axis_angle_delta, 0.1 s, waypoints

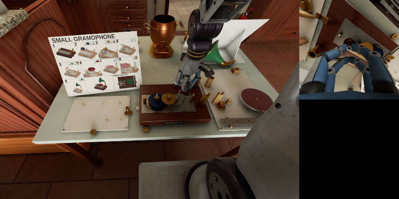R 696 12 144, 0 0 -100, -56 83 0, 4, tips 19 -10 145, 18 11 146, -18 4 146, -18 -5 145. Base. Head -3 53. Camera 310 187 554, 61 -3 -79, -4 -100 0

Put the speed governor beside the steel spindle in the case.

position: 0.0 0.0 -0.9; rotation: -0.49 0.47 0.74 0.5; gripper: 0.0; thumb: -0.1 2.8 -1.7; index: 0.0 -4.0 -2.7; middle: 0.0 -3.8 -3.0; ring: 0.0 3.8 -2.9
base: 0.0 -0.1 0.0
